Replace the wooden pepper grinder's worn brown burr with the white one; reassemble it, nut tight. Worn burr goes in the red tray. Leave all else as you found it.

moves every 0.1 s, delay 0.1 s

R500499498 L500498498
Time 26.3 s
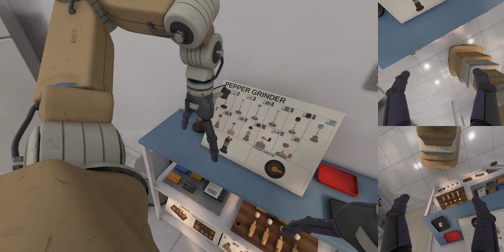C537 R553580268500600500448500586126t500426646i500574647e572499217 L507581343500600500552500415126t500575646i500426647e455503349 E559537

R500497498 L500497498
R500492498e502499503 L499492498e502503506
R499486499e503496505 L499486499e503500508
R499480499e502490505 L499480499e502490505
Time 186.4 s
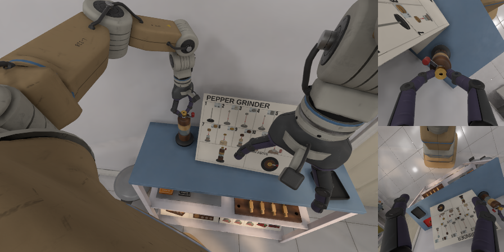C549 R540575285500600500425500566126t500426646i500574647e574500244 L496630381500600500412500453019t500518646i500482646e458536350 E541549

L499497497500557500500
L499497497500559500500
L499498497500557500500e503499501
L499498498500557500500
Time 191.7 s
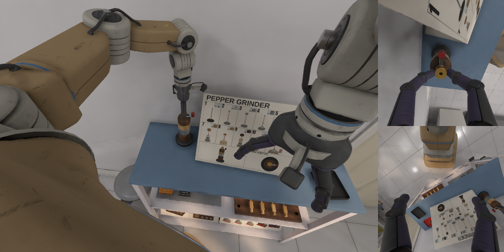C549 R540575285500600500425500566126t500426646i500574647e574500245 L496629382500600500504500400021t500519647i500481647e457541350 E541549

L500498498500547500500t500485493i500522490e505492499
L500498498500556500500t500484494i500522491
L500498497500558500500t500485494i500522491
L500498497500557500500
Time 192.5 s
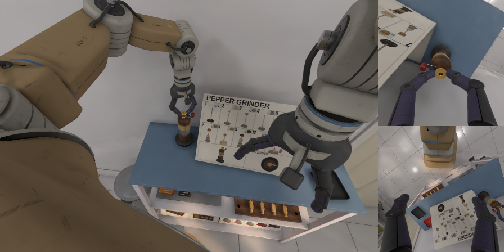C549 R540575285500600500425500566126t500426646i500574647e574500245 L496630381500600500402500482018t500517646i500482646e458535350 E541549

L500498497500558500500
L499498497500558500500e502504500
L499498497500558500500
L499498498500557500500e503503500
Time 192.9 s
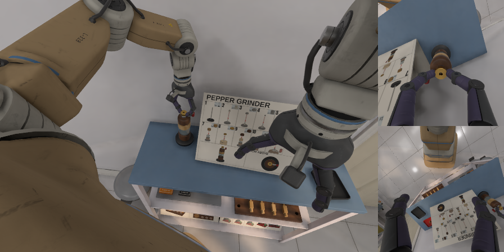C549 R540575285500600500425500566126t500426646i500574647e574500244 L496629381500600500422500562018t500517646i500483646e458533350 E541549

L499498497500557500500
L499498497500557500500e503503500
L499498498501558500500
L499498498501557500500e502503500
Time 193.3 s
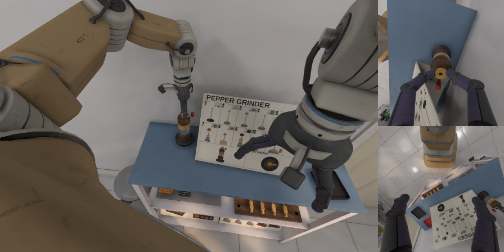C549 R540575285500600500425500566126t500426646i500574647e574500244 L496630381500600500505500600018t500517646i500483646e458533350 E541549

L499498497500558500500
L499498498500559500500e503504500
L499498498501554500500
L499498498501533500500e501505500
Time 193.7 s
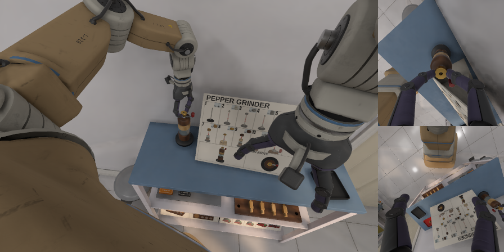C549 R540575285500600500425500566126t500426646i500574647e574500245 L496630381500600500577500564018t500518646i500483646e458533350 E541549

L499498498500513500500
hold
hold
L499498498501498500500t500488496i500517494
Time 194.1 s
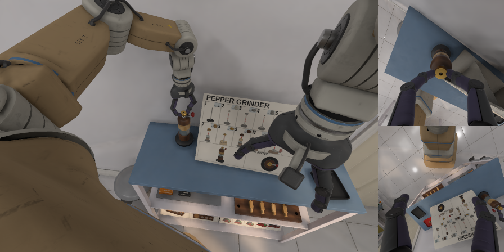C549 R540575285500600500425500566126t500426646i500574647e574500245 L496630381501600500589500546018t500518646i500483646e458534350 E541549

L499498498501495500500t500496499i500506498
L499498498500487500500t500501500i500499500
L499498498500478500500t500503500i500497500
L500496498500464500500t500504500i500495500
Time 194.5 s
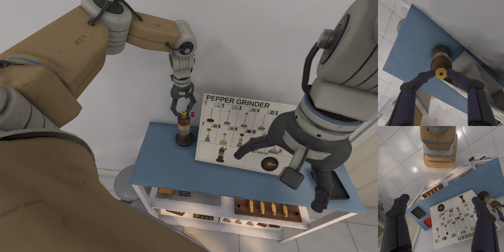C549 R540575285500600500425500566126t500426646i500574647e574500245 L496630381501600500582499558022t500520646i500482646e457535350 E541549

L500493498500451500500
L500494498499445500500t500502499
L500497498499443500500
L500498498500444501500t500501500i500499500e506503499
